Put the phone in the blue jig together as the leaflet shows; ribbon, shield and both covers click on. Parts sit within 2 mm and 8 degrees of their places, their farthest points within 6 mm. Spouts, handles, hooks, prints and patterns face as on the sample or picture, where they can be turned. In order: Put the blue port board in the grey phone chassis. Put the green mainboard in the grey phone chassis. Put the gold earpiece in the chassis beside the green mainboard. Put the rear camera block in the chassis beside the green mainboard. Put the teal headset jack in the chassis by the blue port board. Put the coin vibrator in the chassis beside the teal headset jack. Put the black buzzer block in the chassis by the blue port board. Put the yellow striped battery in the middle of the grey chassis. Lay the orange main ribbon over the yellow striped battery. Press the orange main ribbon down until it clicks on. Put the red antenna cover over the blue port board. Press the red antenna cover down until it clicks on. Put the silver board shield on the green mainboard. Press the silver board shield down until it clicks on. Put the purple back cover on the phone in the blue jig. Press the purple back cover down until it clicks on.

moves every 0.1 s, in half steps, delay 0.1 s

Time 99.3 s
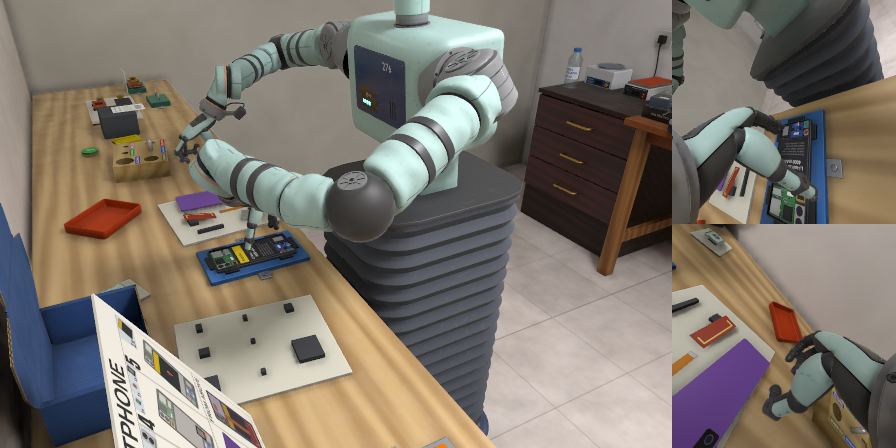C530 R418621545500600500411500455025t513513591i514564592m505537562e465573626 L465628468498600500465499406081t513510603i517413605m503411605e509579402

L521496470501436498500
L521498472503436499500
L521498472502436501500
L522498473500436500500
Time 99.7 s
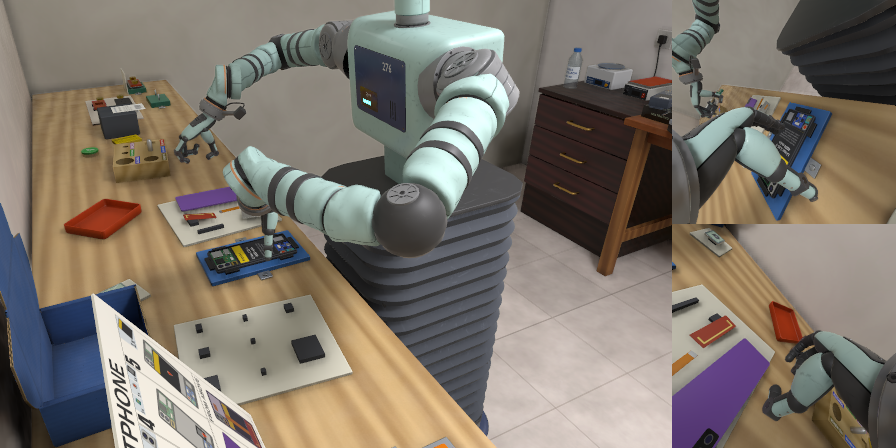C530 R418621545500600500411500455025t513513591i514564592m505537562e465573626 L469628462498600500513500401081t513510603i517413605m503411605e523578392

L522498473501436498500
L521498472501436498500
L521498472500436500500
L521498472500434500500
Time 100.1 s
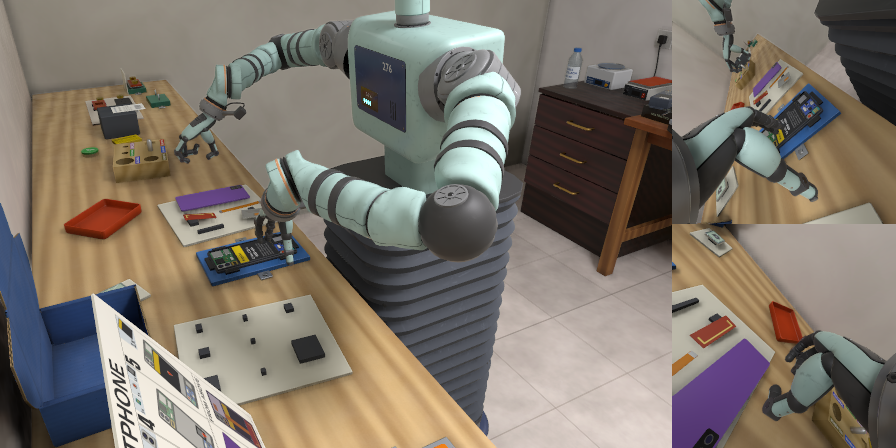C530 R418621545500600500411500455025t513513591i514564592m505537562e465573625 L474628456499600499558500419081t513510603i517413605m503411605e537576386

L521498470500434500500
L522498469500436500500
L523498467502436501500
L523498467502440501500
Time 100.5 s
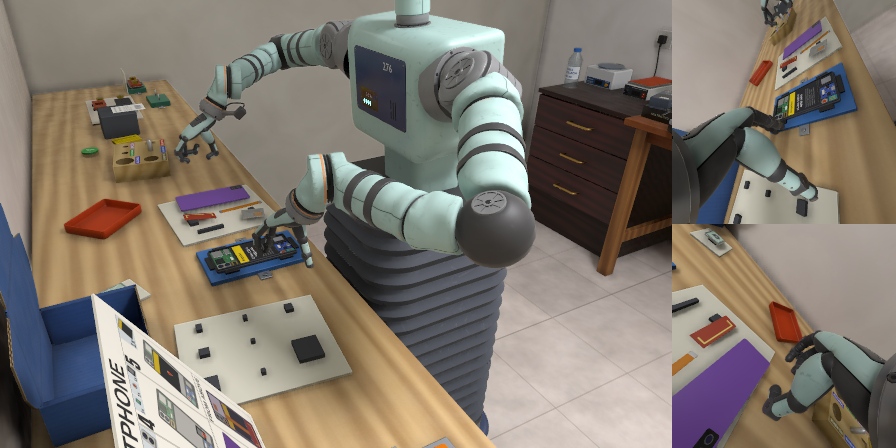C530 R418621545500600500411500455025t513513591i514564592m505537562e465573625 L478628449500600500590500456081t513510603i517413605m503411605e547577384

L521498470500448500500
L519498476500458500500
L517498479500470500500
L515498483500482500500
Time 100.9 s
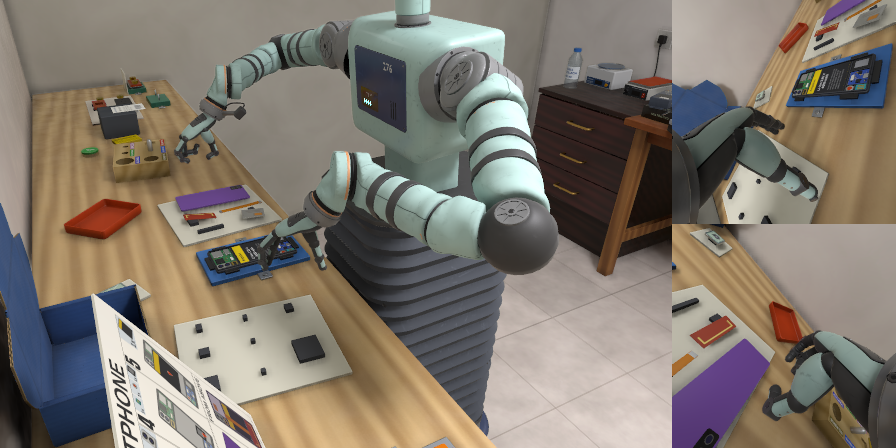C530 R418621545500600500411500455025t513513591i514564592m505537562e465573625 L482628443499600500600501491081t513510603i517413605m503411605e554580384

L510498489
L504498496498498499500
hold
hold
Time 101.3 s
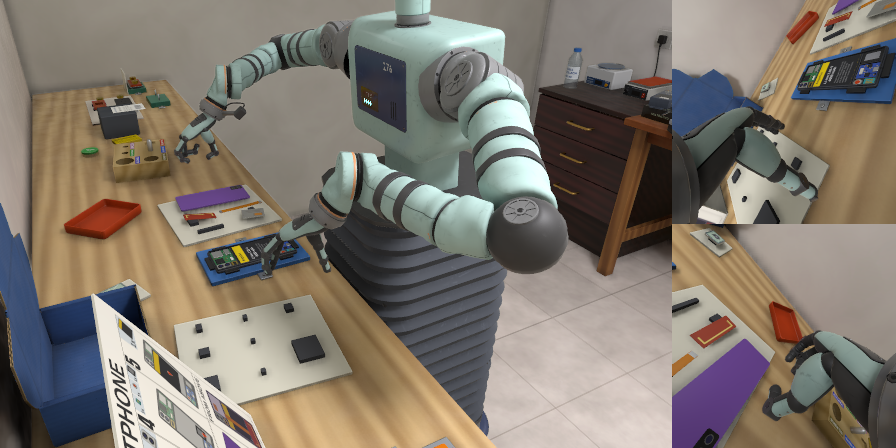C530 R418621545500600500411500455025t513513591i514564592m505537562e465573625 L484628441500600500600500497081t513510603i517413605m503411605e557579384

hold
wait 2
L501498503
hold
hold
